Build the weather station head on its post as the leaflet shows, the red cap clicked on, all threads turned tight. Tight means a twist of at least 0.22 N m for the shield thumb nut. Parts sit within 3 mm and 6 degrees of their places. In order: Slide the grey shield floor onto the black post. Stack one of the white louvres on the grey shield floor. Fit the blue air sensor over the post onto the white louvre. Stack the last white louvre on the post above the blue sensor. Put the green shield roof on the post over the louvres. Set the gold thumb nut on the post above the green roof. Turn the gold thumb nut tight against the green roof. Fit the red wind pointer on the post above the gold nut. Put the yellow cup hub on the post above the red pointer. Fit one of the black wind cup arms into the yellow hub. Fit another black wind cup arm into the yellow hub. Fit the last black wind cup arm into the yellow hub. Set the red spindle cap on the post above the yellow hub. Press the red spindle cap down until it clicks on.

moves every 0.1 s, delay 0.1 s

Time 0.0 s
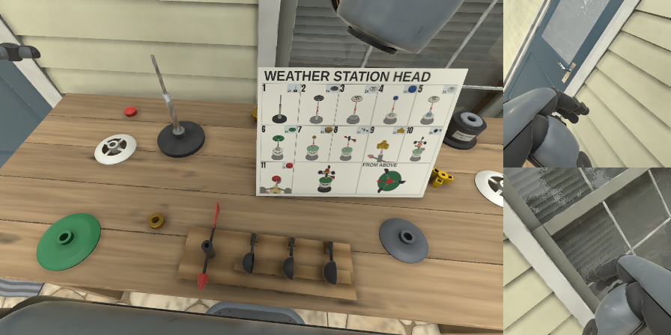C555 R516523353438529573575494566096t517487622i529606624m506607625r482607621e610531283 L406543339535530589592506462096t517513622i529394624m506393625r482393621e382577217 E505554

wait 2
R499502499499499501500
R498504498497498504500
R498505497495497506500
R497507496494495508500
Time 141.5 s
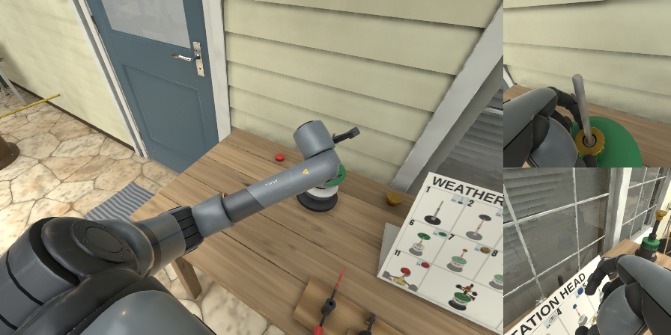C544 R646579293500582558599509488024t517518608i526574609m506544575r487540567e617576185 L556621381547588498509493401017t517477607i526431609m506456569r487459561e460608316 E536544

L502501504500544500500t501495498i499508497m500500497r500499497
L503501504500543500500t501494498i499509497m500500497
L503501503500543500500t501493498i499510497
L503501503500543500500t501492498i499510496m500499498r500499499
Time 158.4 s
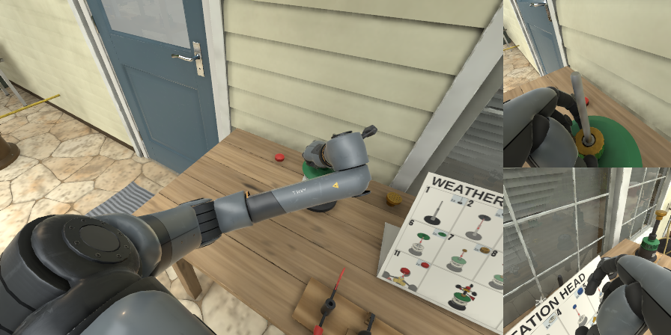C544 R646579293499582558599509488024t517518608i526574609m506544575r487540567e616576185 L556622380541588522558494419016t517477608i526433609m506457573r487460565e472605318 E536544

L499499503500541500500t501491497i499510496m500500497r500500497e458494509
L500499503500543499500m500500497r500500497
L500500503499544499500t502492498m500500497r500500497
L501500503499544500500m500500497r500500497
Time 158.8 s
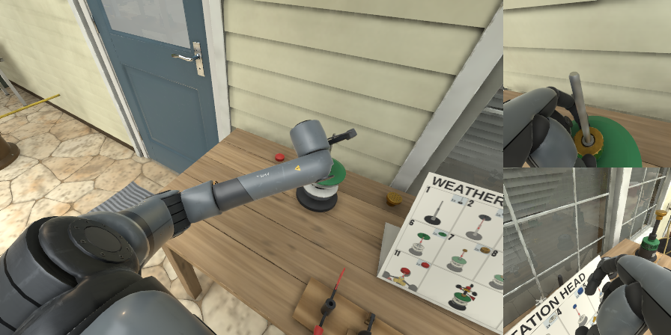C544 R646579293499582558599509488024t517518608i526574609m506544575r487540567e617576185 L556621381547588494500494400015t516476607i526433609m506457569r487460561e455603321 E536544

L502500503500544500500
L502500503500544500500m500500497r500499497
L502500503499543500500
L503500503499543500500
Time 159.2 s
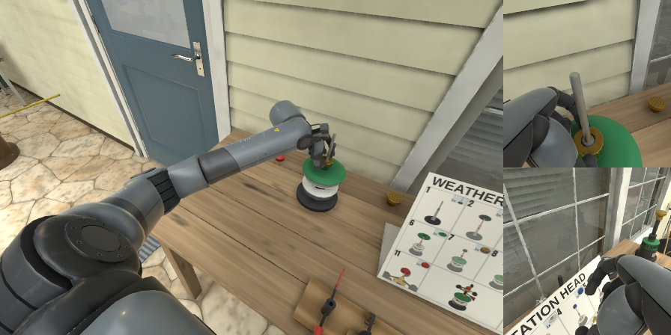C544 R646579293500582558599509488024t517518608i526574609m506544575r487540567e617576185 L556622381533588467439493421015t517476608i526433609m506456566r487459558e450593328 E536544

L504500503500542499500m500499498r500499499
L504500502500540499500
L504499501500534500500
L504499500500529500500
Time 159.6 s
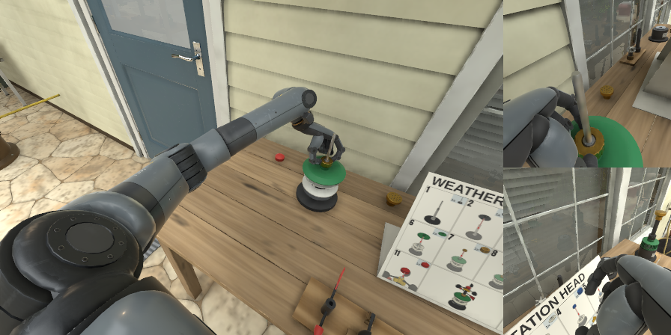C544 R646579293500582558599509488024t517518608i526574609m506544575r487540567e617576185 L557622382512588454407494464016t518477608i526433609m506456564r487458557e464583335 E536544

L503499500500522500500
L502499500500515500500
L501499499500508501500
hold
